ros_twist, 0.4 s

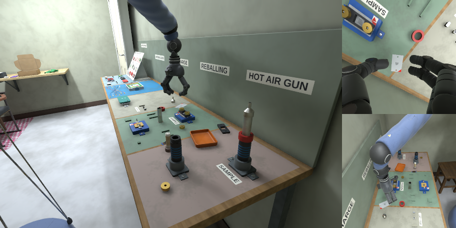R 952 -13 85, -2 1 -100, -42 91 1, 46, tips 0 -35 159, 15 33 160, -15 34 160. Base. Camera 465 -853 383, 43 81 -39, 87 -49 -6

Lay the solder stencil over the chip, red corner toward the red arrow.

twist: {linear: {x: 0.066, y: 0.029, z: -0.078}, angular: {x: 0.02, y: 0.00, z: -0.09}}
gripper: {position: 0.047}
thumb: {thumb_x: 0.000, thumb_y: 0.000, thumb_z: 0.000}
index: {index_x: 0.000, index_y: 0.000, index_z: 0.000}
middle: {middle_x: 0.000, middle_y: 0.000, middle_z: 0.000}
cmd_vel: {linear: {x: 0.000, y: 0.000}, angular: {z: -0.002}}
